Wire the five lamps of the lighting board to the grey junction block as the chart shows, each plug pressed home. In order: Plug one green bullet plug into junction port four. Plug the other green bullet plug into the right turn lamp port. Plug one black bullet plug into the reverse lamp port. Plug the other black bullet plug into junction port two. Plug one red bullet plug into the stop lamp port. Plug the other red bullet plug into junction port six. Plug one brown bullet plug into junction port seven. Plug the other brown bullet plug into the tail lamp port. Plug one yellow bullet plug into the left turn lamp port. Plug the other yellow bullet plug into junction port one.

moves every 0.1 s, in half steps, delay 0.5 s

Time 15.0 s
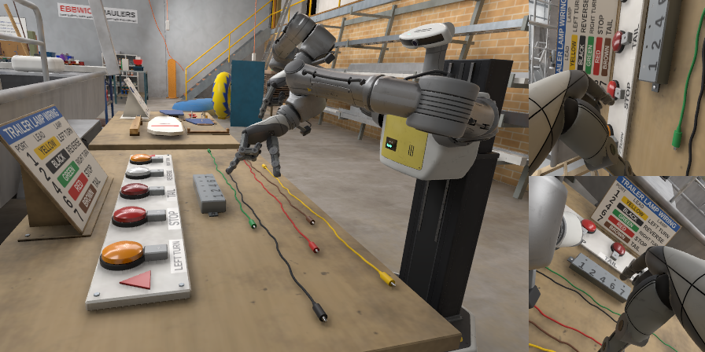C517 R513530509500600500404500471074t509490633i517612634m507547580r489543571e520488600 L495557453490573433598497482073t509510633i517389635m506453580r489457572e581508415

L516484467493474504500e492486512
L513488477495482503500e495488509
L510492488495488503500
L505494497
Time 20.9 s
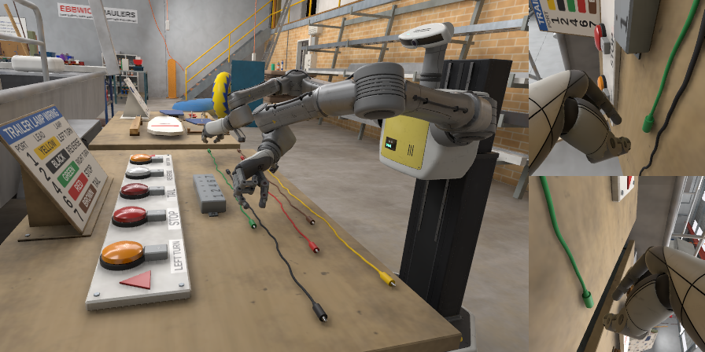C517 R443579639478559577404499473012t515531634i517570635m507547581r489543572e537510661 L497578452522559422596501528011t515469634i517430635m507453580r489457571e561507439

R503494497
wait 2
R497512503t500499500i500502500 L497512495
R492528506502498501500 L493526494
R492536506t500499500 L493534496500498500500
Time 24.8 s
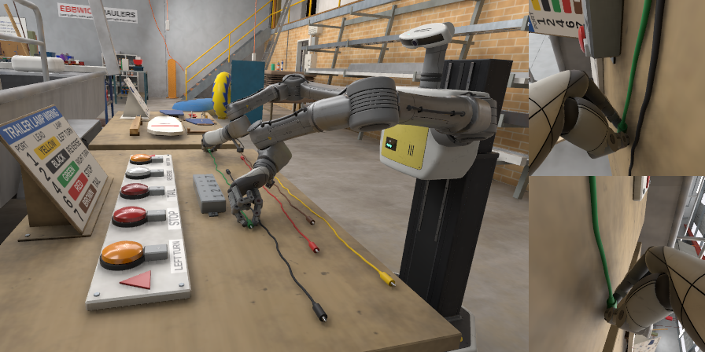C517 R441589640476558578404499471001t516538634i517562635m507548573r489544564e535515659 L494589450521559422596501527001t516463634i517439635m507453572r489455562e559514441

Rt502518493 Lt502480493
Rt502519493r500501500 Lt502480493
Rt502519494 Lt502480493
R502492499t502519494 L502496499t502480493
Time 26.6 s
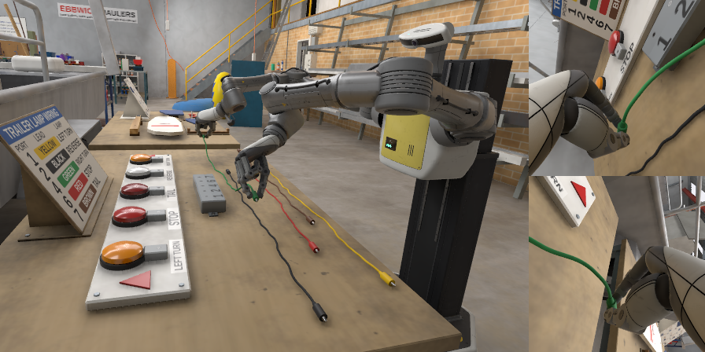C517 R435569629484584551401486492002t516538634i517563635m507549568r489547560e536509659 L498570455513584447594506533002t516463635i517438636m507451568r489453560e571503426

R484478468467512507500t500509497i501492497 L522482517530496513500t502480493
R484480470467514507500t501511497i502490497 L524484518530494513500t502482494i503517494
R484480470467514507500t500509497i501492497 L523486520530494513500t502484495i503515495
R484480470467514505500t500510497i501491497 L523490521530496513500t501486495i502513495
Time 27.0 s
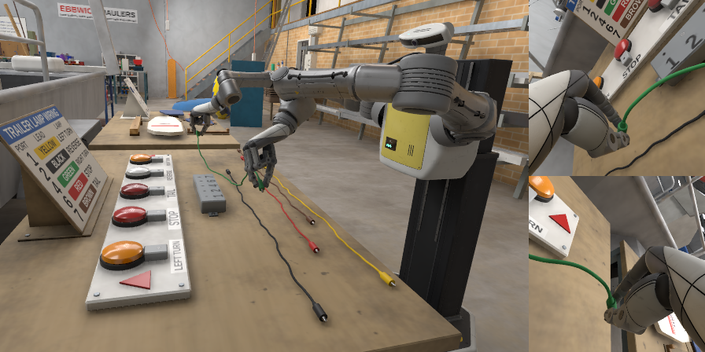C517 R431565622485594530402482507002t516538635i517563635m507549568r489547560e534509657 L501565459506594468592507539001t516463635i518438635m507451568r489453560e578502419

R484480468467514505500t500508497i501492497 L523494520530496513500t501484495i502515494
R483484466467514507500t501511497i502490497e486506483 L525494522530494513500t501486496i502514495
R482486463467514507500t500509498i501492498 L527496523530494513500t501488496i502511496
R482488463467514505500t501511497i502490497 L527500523530496513500t501490497i502509497
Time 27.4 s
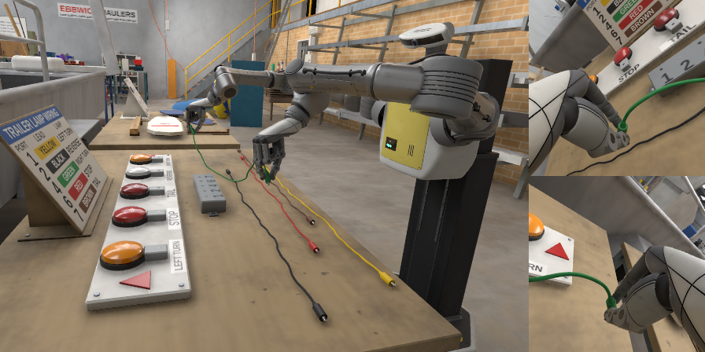C517 R427562615483598510404482520002t516538634i517563635m507549568r489547560e533510656 L505562464498599486590508543001t516462635i517438635m507451568r489453560e583503414

R482492461467514505500t500510497i501491497 L526502524530496513500t501489497
R481498459467514507500t501511496i502489496 L526504526530496513500t501489497i501510497
R479506458467514507500t501513495i502487495 L527506527530496513500t501490497i501509497
R480518456467512507500t501515495i502486495 L531506530530496513500t501490497i501510496
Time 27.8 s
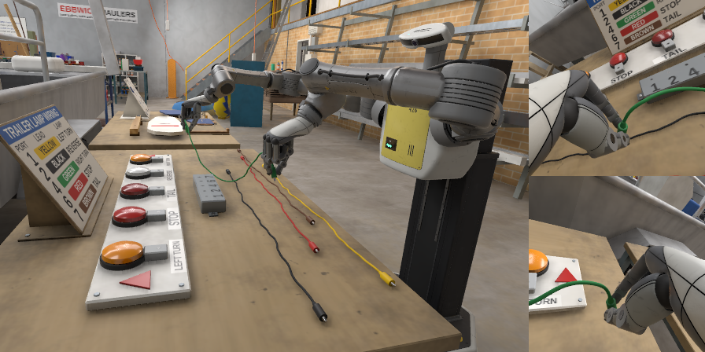C517 R422558606479597485408485536002t516538635i517563635m507549568r489547560e530512653 L510561470487599510587507549002t516463635i517438635m507451568r489453560e592507408

R480526456469512505500t501517494i502484494 L532508533530494513500t501490497
R481532459476510503500t502519493i503483493 L530508532528496512500t501491497i502509497
R483528466487506502500t501516495i502486495 L527508529522498509500t501490497
R490518476495504503500t502518494i503484494 L521504521515498506500t501490497i501509497
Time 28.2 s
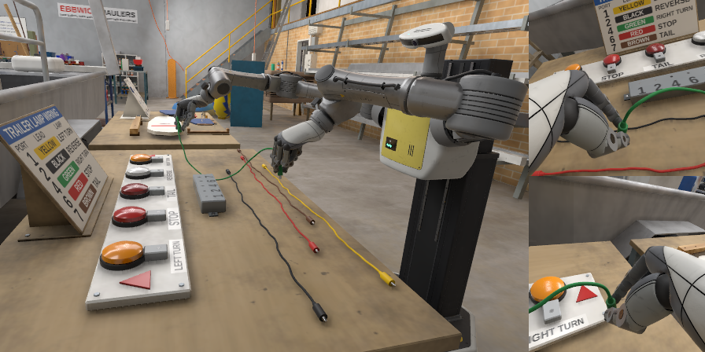C517 R418558598474590466412492547002t516538634i518563635m507549568r489547560e529514651 L514561476478593528585504552002t516463635i517438636m507451567r489453560e596510404

R497506489t501516495i502485495 L510500509
R501498496499500502500t501510497i502491497 L503498503502500501500
Rt501508498i501492498 L502498501
Rt500508498i501492497
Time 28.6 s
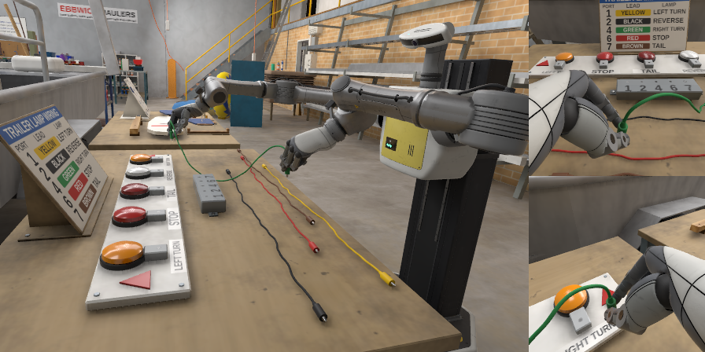C517 R412564587468581451416500555001t516538634i517562635m507549568r489547560e524522645 L521563485468582547583500556002t516463634i518438635m507451568r489453560e602517400

Rt501509498
Rt501509497
hold
hold
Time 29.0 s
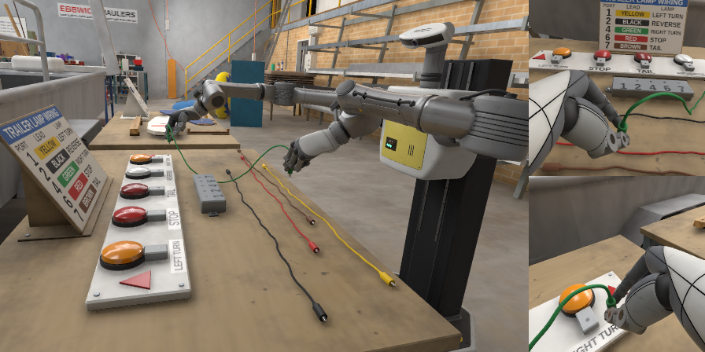C517 R412565586467580451417500555002t516538634i518563636m507549568r489547560e524522643 L522563486466580549583500556002t516463634i517438635m507451567r489453560e603518400

hold
hold
hold
R495500488
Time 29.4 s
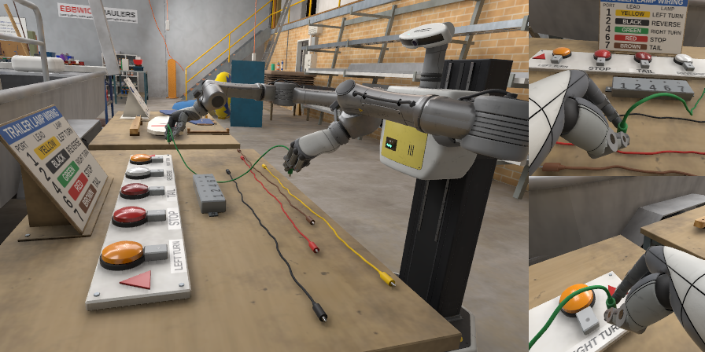C517 R412565585467580451417500555002t516538634i517563635m507549568r489547560e524522643 L522563486467580549583500556002t516463634i517438635m507451567r489453560e603518400

R487504473498500499500t501512496i502489496
R480510461t501513496i502488496
R477514458498500501500t501513496 Lt501491498
R479522465t501515495i502487495
R487528475t502517494i503484494
R496528486499502502500t502520493i503481493
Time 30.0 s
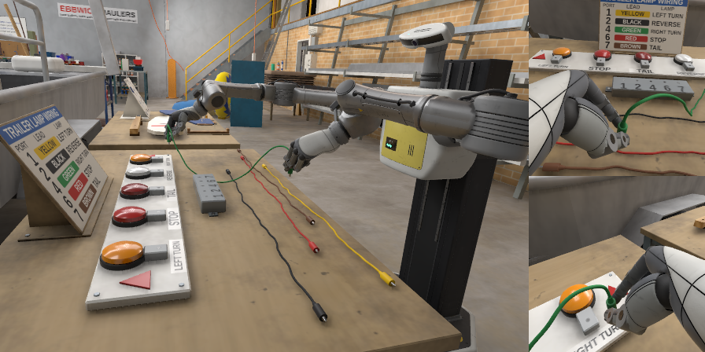C517 R411566584467580450417500555002t516538634i517563635m507549568r489547560e522523640 L522563486467580549583500556002t516463634i517438635m507451567r489453560e603518400

R501524496t501513496i502488496
R502518501t501513496
R502512501t501513496
R502508501t501513496
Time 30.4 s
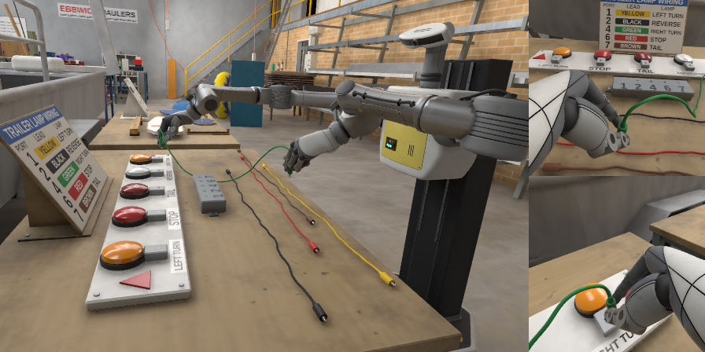C517 R405570576467580449416501555001t516538634i517562635m507549568r489547560e519527632 L521563486467580549583500556002t516463635i517438635m507451567r489453560e603518400

R502506499t501513496
R504504499t501513496
R504504499t501514496i502487495
Rt502517495i503484494
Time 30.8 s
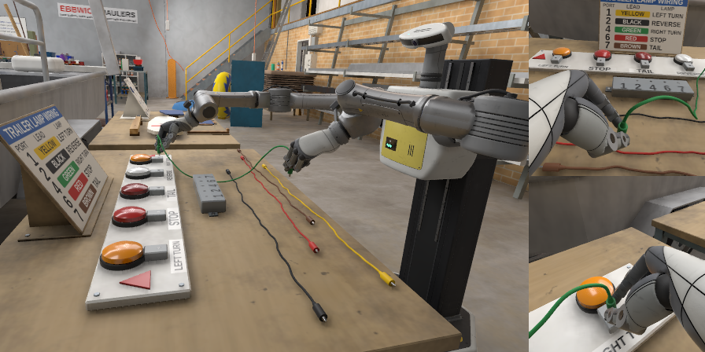C517 R405575575467579449417501556002t516538634i517562635m507549568r489547560e518529631 L522563486467580549583500556002t516463635i517438635m507451567r489453560e603518400

Rt502520493i503481492
Rt503523492i503479491
Rt503525490i503476489
Rt503528488i503474487
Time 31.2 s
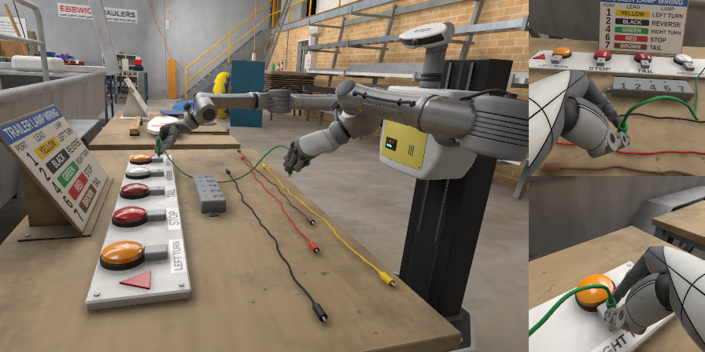C517 R405577575466579449417500556001t516538634i518562635m507549568r489547560e518529631 L522563486467580549583500556002t516463635i517438635m507451567r489453560e603518400

Rt504527488
R502502501t503527489
Rt504527489
Rt504527489i503474488 Lt501490497
